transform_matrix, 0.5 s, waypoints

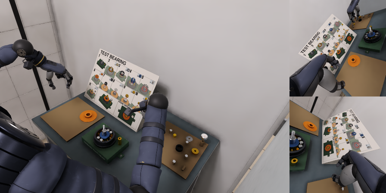R 568 -235 958, 11 -4 -99, 66 75 5, 13, tips 15 27 124, 15 67 125, 6 43 74, -10 41 66, -21 39 59. L 484 195 1014, 0 0 -100, -77 63 0, 47, tips 15 -16 125, 24 -78 126, 7 -78 125, -10 -40 66, -21 -39 59. Base. Camera 20 -510 1568, 70 37 -62, 51 -86 6
right matrix: -0.739 0.664 0.113 0.568 0.664 0.746 -0.040 -0.235 -0.111 0.045 -0.993 0.958; gripper: 0.013; thumb: 0.015 0.027 0.124; index: 0.015 0.067 0.125; middle: 0.006 0.043 0.074; ring: -0.010 0.041 0.066; little: -0.021 0.039 0.059
left matrix: -0.632 -0.775 0.000 0.484 -0.775 0.632 -0.001 0.195 0.000 0.000 -1.000 1.014; gripper: 0.047; thumb: 0.015 -0.016 0.125; index: 0.024 -0.078 0.126; middle: 0.007 -0.078 0.125; ring: -0.010 -0.040 0.066; little: -0.021 -0.039 0.059
base: 0.000 0.000 0.000

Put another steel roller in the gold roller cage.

right matrix: -0.398 0.917 0.006 0.646 0.917 0.398 -0.005 -0.299 -0.007 0.003 -1.000 0.903; thumb: 0.015 0.026 0.124; ring: -0.010 0.040 0.066; little: -0.021 0.040 0.059
left matrix: -0.632 -0.775 -0.001 0.484 -0.775 0.632 -0.001 0.195 0.001 0.000 -1.000 1.014; index: 0.024 -0.077 0.126; ring: -0.010 -0.041 0.066
